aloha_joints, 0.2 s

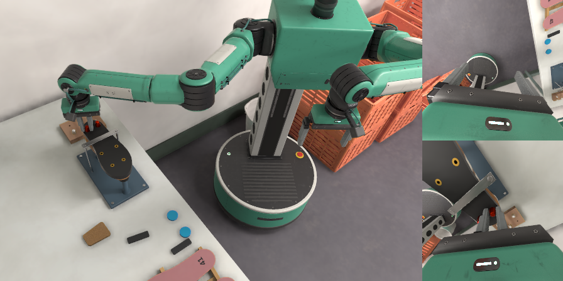R joints 100 25 94 80 80 83 67, 353 -801 177, 1 0 -100, 14 -99 0, 16. L joints 117 2 -93 72 -64 96 -109, 570 -97 386, 0 0 -100, 0 -100 0, 110. Torso joints 606. Base. Camera 1189 -475 1125, -64 8 -77, 3 100 7
[2.040, 0.039, -1.620, 1.262, -1.115, 1.683, -1.904, 1.00, 1.751, 0.435, 1.645, 1.405, 1.397, 1.451, 1.177, 0.15, 0.606, 0.000, 0.000, 0.000]

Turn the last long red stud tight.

[2.041, 0.041, -1.620, 1.263, -1.115, 1.683, -1.904, 1.00, 1.728, 0.429, 1.628, 1.413, 1.421, 1.469, 1.641, 0.09, 0.606, 0.000, 0.000, 0.000]
